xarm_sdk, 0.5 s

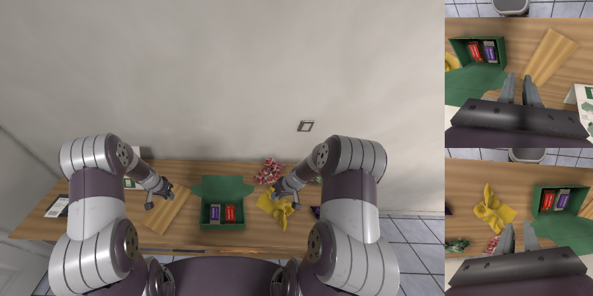R 406 -248 1136, 13 16 -98, -20 97 14, 22. L 405 249 1136, 14 -17 -98, 20 97 -14, 20. Base. Camera 22 0 1815, 72 0 -69, 0 -100 0
right.set_servo_cartesian([406.2, -248.0, 1136.2, 172.1, 9.1, -169.7])
right.set_gripper_position(197)
left.set_servo_cartesian([405.4, 248.7, 1136.3, -171.7, 9.6, 170.0])
left.set_gripper_position(181)
base.move(0.0, 0.0, 0.0)

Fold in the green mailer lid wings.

right.set_servo_cartesian([503.7, -240.0, 1044.2, 171.7, 9.6, -164.5])
left.set_servo_cartesian([500.6, 241.5, 1044.3, -171.3, 10.2, 165.6])
base.move(-0.2, 0.0, 0.0)
